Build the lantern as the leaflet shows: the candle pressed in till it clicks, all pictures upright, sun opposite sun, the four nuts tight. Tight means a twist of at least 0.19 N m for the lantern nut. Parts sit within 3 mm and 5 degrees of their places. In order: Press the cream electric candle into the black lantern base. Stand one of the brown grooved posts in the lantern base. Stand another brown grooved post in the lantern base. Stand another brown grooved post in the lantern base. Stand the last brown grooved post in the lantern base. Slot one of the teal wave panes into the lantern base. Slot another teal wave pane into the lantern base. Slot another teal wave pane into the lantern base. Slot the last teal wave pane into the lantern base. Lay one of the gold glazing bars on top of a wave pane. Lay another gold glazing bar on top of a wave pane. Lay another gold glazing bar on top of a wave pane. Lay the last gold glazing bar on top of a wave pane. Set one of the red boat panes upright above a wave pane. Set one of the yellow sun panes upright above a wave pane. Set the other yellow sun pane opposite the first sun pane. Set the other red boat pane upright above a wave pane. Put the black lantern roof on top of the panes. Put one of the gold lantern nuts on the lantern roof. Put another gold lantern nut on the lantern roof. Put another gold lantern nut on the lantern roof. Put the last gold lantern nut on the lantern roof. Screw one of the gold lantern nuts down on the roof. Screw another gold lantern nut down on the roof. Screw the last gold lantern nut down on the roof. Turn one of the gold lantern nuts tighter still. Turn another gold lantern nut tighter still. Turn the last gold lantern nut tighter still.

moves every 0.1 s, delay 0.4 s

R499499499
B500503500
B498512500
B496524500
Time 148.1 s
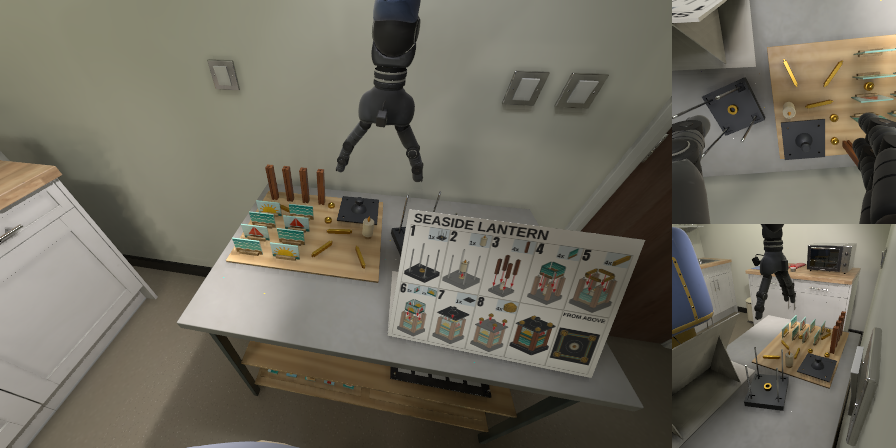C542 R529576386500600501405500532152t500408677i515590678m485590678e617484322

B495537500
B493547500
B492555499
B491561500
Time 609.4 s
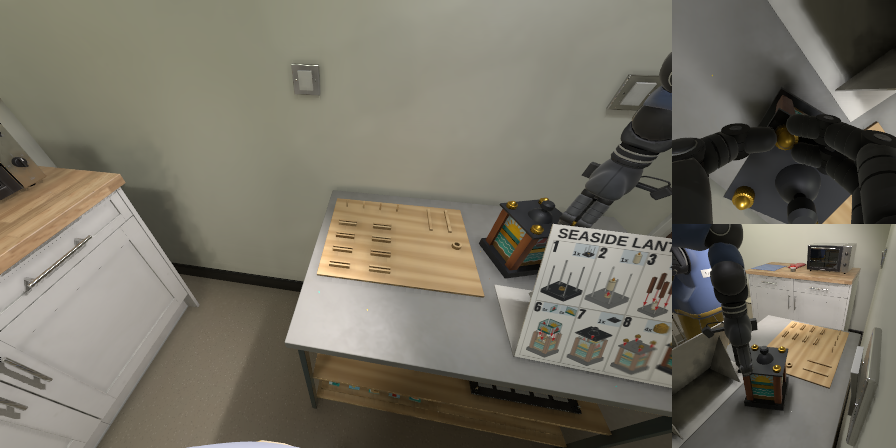C542 R650606367499600501412500453011t500481658i515510660m485519661e678498264

Rt500510495i500497499m500486493
R498498502t500503498i500499499m500495497
R498498502500497500500t500499500i500501500m500501500
R497498502500480500500t500497500i500502500m500502500
R497498502500461500500t500496500i500504500m500504500e496493502
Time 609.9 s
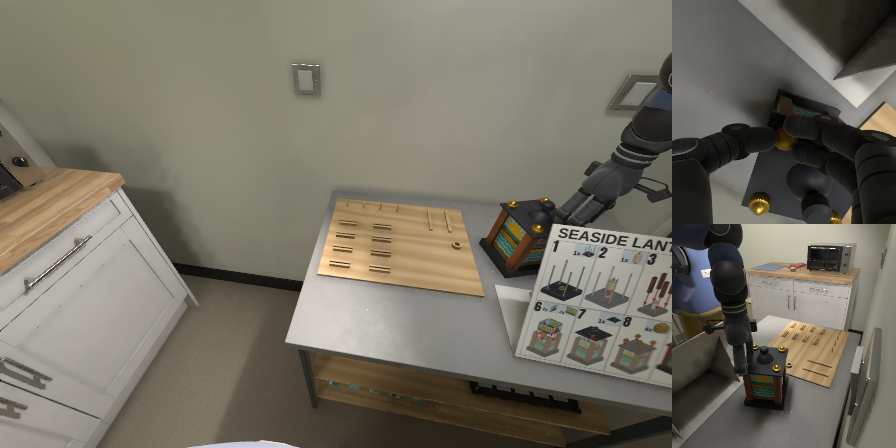C542 R650606367500600501408500460010t500482658i515509658m485519662e678498264

R497498502500451500500t500495500i500504500m500505500
R497498502501448500500t500496500i500510501m500502499e494490502
R497498501501448500500t500499500i500510501m500500499
R498498500501448499500i500510502m500498499
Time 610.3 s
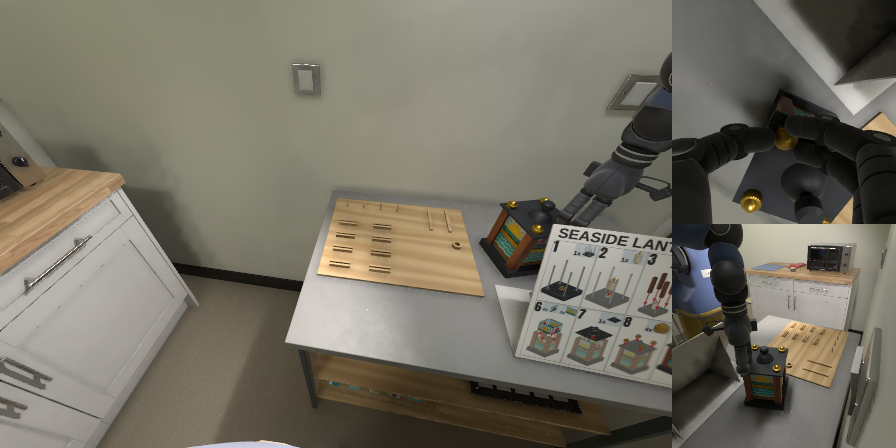C542 R650606367500600501422500437015t500479658i515512658m485521662e677496264

R499499499500448499500i500503501e495492503
R499500499500452500500i500499500
R499499499500470500500
Ri500498500
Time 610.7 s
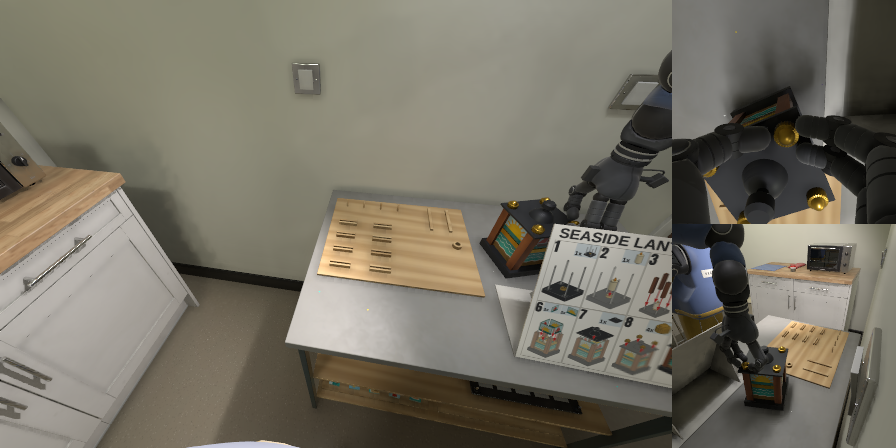C542 R649606368500600501495501400024t500476658i515524660m485522661e675492264

hold
R498498499500500500500t500501500
hold
hold
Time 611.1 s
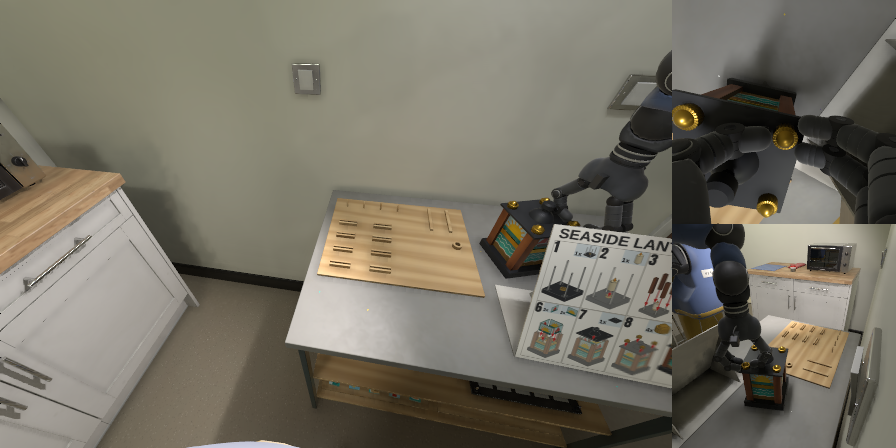C542 R650606367500600501531501405023t500476658i515522660m485522661e674489264

R499498500t500504500i500496500m500495499
Ri500495500m500494499
Rt500504500i500495500
Rt500498500i500495500m500495500
Rt500498500i500495500m500501500
Ri500495500
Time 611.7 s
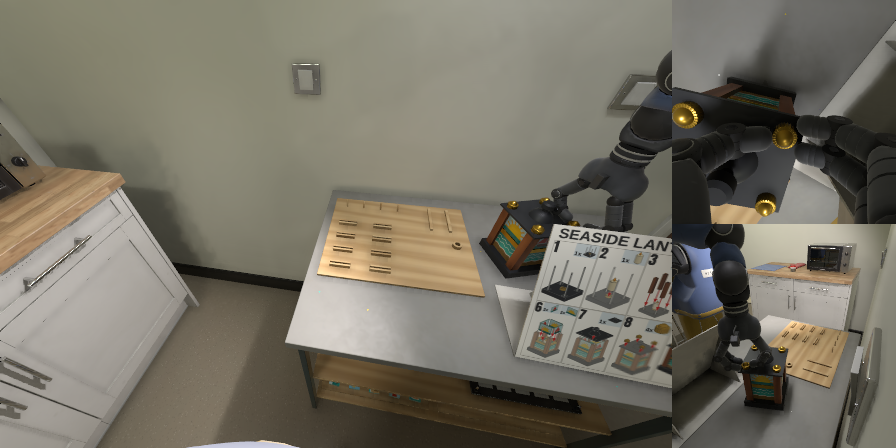C542 R649606368500600501531501405018t500479658i515520660m485520660e674489264

Rt500501500i500500499m500499500
Rt500506498i500497498m500495498
Rt500510495i500493496m500491496
Rt500509495m500491496
Rt500508496i500492496
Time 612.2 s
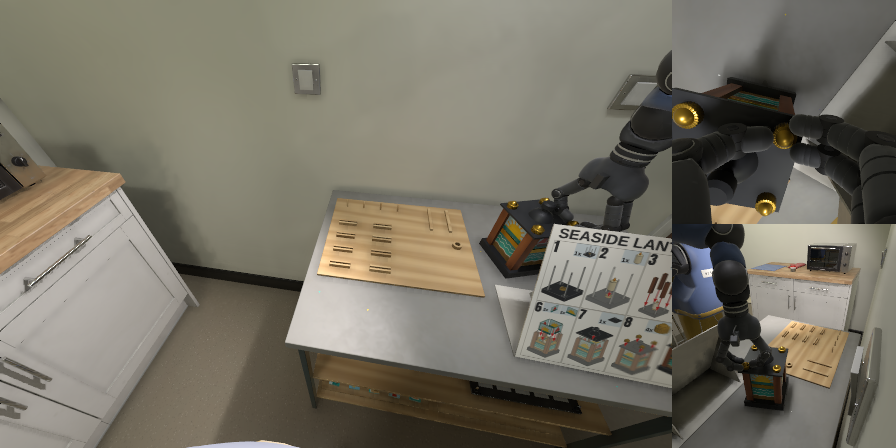C542 R649606368500600501531501405015t500478659i515514660m485518660e674489264

hold
R498499500500503500500
R498499500500516500500m500490496e502504500
R498499499501531500500t500509496
R498499499500539500500t500510495i500491495m500488494
R498499499500539500500t500511495i500491495m500486493e505510501
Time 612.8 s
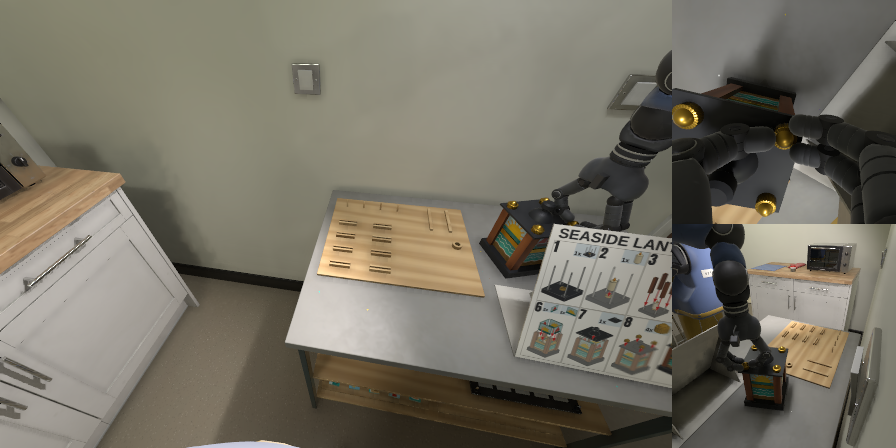C542 R649606368500600500531501405012t500481658i515514660m485517660e674489265

R497499499500526500500t500511495m500485492
Rm500484491
hold
hold
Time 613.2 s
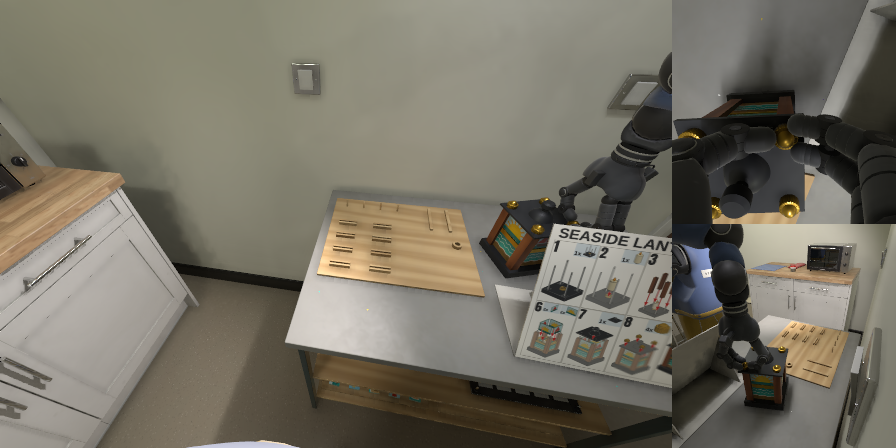C542 R650606368499600501482501402011t500481657i515511660m485519662e675492264

R497499500500517499500
R497499500499534499500
R497499500499542500500i500496497m500483490e503510503
R497500500500542500500t500512494i500497500m500482490
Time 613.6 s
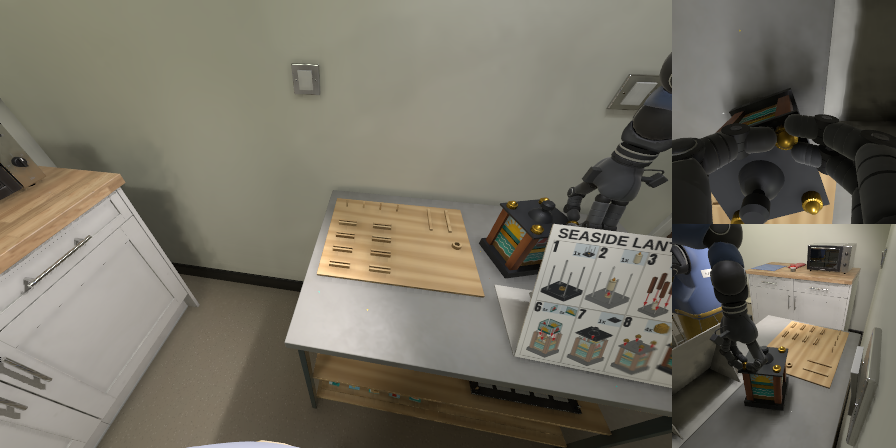C542 R650606368499600501473501404010t500481658i515510659m485519662e676493264

R497500500500542500500
R496500500500539500500i500500501m500480489e503509503
R496501501500525500500i500503502
R496500502500510500500
